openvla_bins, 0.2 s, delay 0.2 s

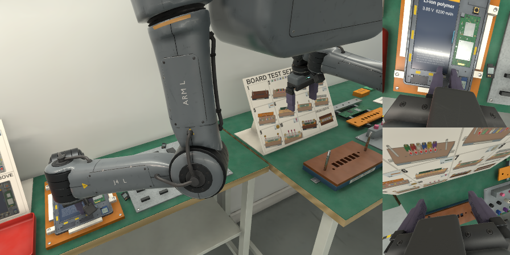R 416 -97 959, 23 79 57, 87 -43 24, 94. L -308 232 750, -10 69 72, 89 -27 37, 18. Base. Camera 587, -6 -87 -49

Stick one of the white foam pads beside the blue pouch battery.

128 128 128 128 128 128 255 128 132 129 129 127 129 48 128 128 128
